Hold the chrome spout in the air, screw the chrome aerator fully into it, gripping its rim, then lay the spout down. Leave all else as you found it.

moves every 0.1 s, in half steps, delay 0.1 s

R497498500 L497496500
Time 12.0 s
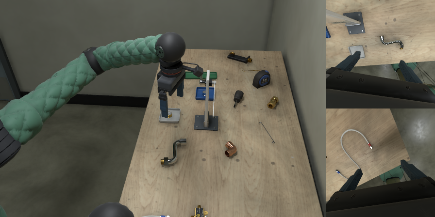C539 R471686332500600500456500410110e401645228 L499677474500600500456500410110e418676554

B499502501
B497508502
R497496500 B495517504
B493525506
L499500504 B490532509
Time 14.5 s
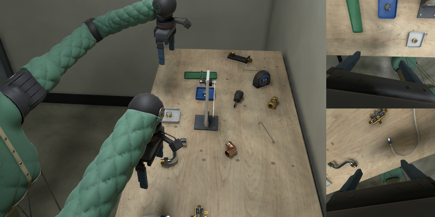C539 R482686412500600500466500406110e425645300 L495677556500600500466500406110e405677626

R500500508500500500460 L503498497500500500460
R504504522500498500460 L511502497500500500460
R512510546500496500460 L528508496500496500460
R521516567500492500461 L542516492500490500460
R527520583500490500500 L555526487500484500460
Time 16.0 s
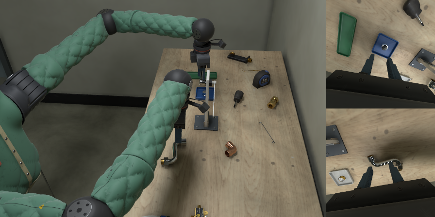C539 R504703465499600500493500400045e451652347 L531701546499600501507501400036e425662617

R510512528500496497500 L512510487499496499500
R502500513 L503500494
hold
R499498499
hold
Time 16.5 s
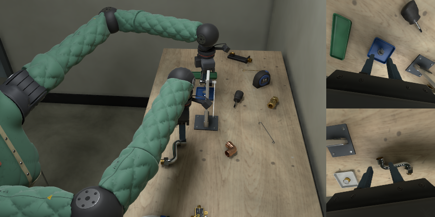C539 R506705471500600500496500400045e453654356 L533704544500600500510500401036e429659615

hold
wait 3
R496494499 L496494499
R496492499 L494492497
hold
L496494499
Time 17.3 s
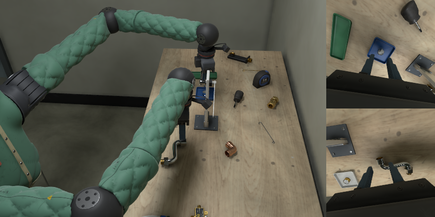C539 R506705471500600500496500400045e453654355 L533704544500600500510500401036e428659615

hold
hold
R496506499 L499506499
R496518499 L499516499
R496534499501498501500 L500534500
R494544500 L500544500
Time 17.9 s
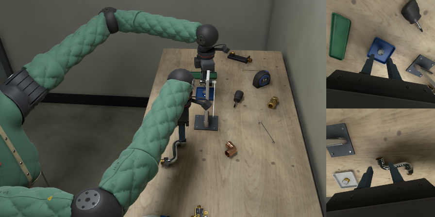C539 R506707471500600500496500400045e453655355 L533705544500600500510500401036e428660615

R494544500500498500500 L500542500
R496532499 L499530499
R496520499 L497518500500500497500e507492495
R497512497 L496514499
R497506500
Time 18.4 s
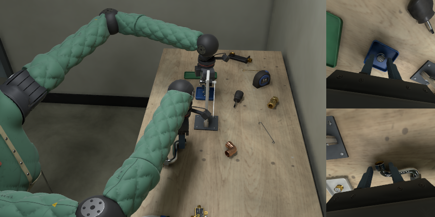C539 R505717471500600500497500400045e454661355 L534715544500600500510500401036e428661615

R499500499
L499496499
R499496499500500500460 L499496499500500500464
R497496500500500500460
R497496500500500500460
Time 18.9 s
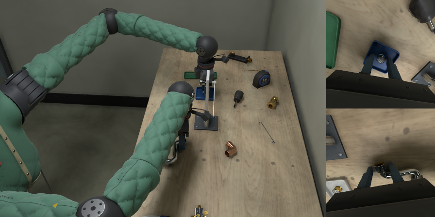C539 R506718471500600500497500400041e454662355 L534716544500600500510500401034e428661615

hold
hold
R497496497
hold
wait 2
R497484500501500496500 L496484502
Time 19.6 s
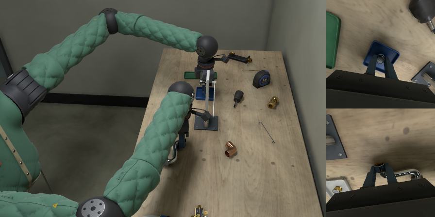C539 R505718471500600500497500400026e454662355 L534716544500600500510500401022e428661615

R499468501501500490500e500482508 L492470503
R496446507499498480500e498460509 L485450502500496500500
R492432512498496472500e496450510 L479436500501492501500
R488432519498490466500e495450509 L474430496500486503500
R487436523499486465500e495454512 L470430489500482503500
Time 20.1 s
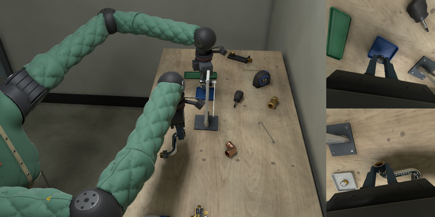C539 R505707473516599500499500400026e453654354 L531706545500600500514500401022e426661616

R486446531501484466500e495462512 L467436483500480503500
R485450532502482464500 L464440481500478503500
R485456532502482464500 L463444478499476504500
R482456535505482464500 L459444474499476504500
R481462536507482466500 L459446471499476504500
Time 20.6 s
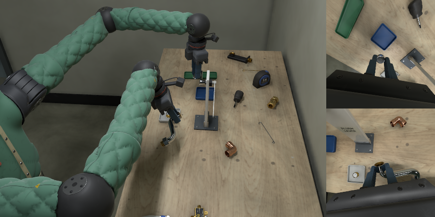C539 R502695481546589506515499401026e450642354 L522691541498600499533500406022e425659616

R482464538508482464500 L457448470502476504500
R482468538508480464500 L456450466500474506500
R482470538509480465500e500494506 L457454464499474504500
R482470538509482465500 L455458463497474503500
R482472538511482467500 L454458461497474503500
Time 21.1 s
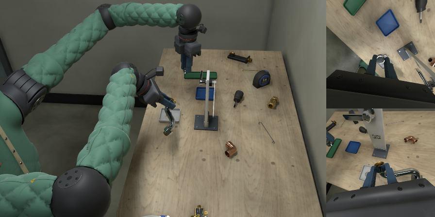C539 R498687491568570522531500405026e449637354 L512679532494600498554502416022e425656616

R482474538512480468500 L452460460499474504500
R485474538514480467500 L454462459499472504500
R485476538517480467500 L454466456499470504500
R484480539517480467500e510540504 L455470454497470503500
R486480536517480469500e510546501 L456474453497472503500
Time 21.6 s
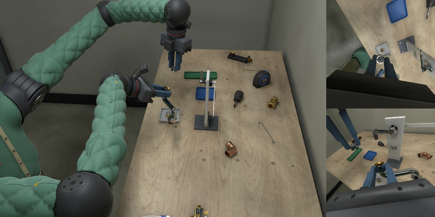C539 R494681502580544542547499412026e450641354 L500670522492600495574503432022e426652615

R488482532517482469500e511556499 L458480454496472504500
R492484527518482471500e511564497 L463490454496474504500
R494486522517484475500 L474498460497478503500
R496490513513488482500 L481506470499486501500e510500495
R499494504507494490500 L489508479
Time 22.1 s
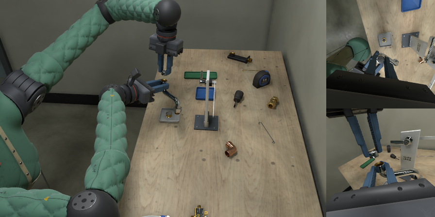C539 R493678509579517559560499420026e452653352 L492668511491599491587503450022e427648614

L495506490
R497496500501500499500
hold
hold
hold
